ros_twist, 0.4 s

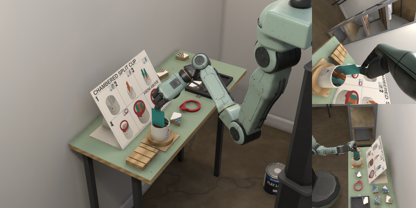R 574 55 205, 53 21 -82, -13 98 17, 0, tips 19 49 148, 22 65 150, 8 54 75, -14 52 68. Camera -569 1154 1390, 58 -55 -60, -70 -71 -2

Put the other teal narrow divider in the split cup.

twist: {linear: {x: 0.000, y: -0.001, z: -0.018}, angular: {x: 0.00, y: 0.00, z: 0.00}}
gripper: {position: 0.000}
thumb: {thumb_x: 0.000, thumb_y: 0.000, thumb_z: 0.000}
index: {index_x: 0.000, index_y: 0.000, index_z: 0.000}
middle: {middle_x: 0.000, middle_y: 0.000, middle_z: 0.000}
ring: {ring_x: 0.000, ring_y: 0.000, ring_z: 0.000}
